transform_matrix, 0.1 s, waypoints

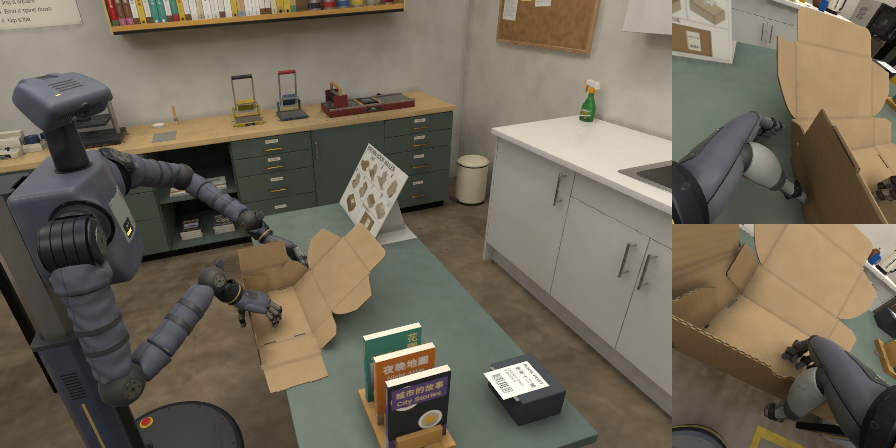R 399 -49 818, -2 12 -99, 100 0 -2, 76, tips 15 1 124, 21 91 126, 4 94 123, -12 86 122, -28 88 109. L 527 132 850, -4 -76 -65, -98 -8 16, 96, tips 15 10 124, 21 -102 125, 4 -103 126, -13 -103 122, -28 -101 104. Base. Camera 390 -1094 1664, 22 86 -47, 96 -27 -6
right matrix: 0.005 1.000 -0.023 0.399 0.993 -0.002 0.121 -0.049 0.121 -0.024 -0.992 0.818; gripper: 0.076; thumb: 0.015 0.001 0.124; index: 0.021 0.091 0.126; middle: 0.004 0.094 0.123; ring: -0.012 0.086 0.122; little: -0.028 0.088 0.109
left matrix: 0.175 -0.984 -0.042 0.527 -0.649 -0.083 -0.756 0.132 0.741 0.159 -0.653 0.850; gripper: 0.096; thumb: 0.015 0.010 0.124; index: 0.021 -0.102 0.125; middle: 0.004 -0.103 0.126; ring: -0.013 -0.103 0.122; little: -0.028 -0.101 0.104
base: 0.000 0.000 0.000

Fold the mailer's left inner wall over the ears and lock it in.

right matrix: 0.008 0.998 -0.063 0.396 0.993 0.000 0.116 -0.051 0.116 -0.063 -0.991 0.807; gripper: 0.075; thumb: 0.015 0.002 0.124; middle: 0.004 0.089 0.126; ring: -0.013 0.086 0.122
left matrix: 0.151 -0.962 -0.227 0.536 -0.713 0.053 -0.699 0.123 0.685 0.267 -0.678 0.844; thumb: 0.018 0.009 0.124; index: 0.021 -0.103 0.125; middle: 0.004 -0.104 0.125; ring: -0.012 -0.105 0.122; little: -0.028 -0.103 0.103
